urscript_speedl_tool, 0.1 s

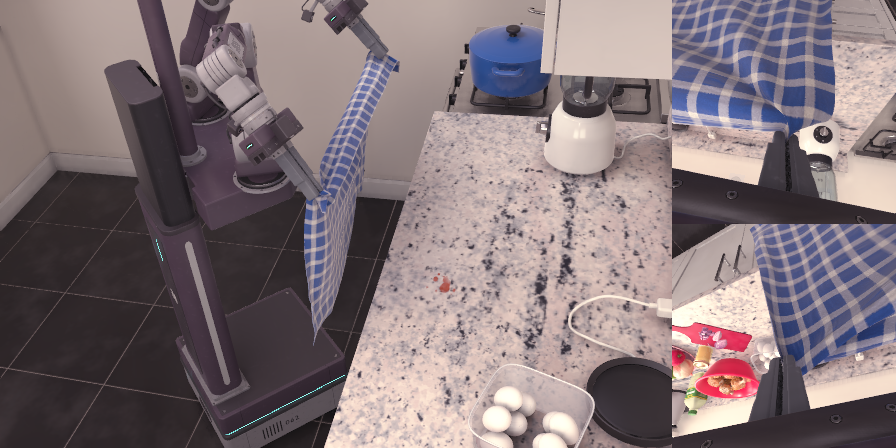R -118 794 1091, 52 77 -37, 49 9 87, 2. L 28 800 1624, 60 75 -27, 41 0 91, 2. Camera 1139, -6 62 78, 100 10 0

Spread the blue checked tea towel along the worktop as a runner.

speedl(in_tool([0.000, 0.000, 0.000, 0.00, 0.00, 0.00]), a=5) # right
rq_move(249) # right
speedl(in_tool([0.000, 0.000, 0.000, 0.00, 0.00, 0.00]), a=5) # left
rq_move(255) # left
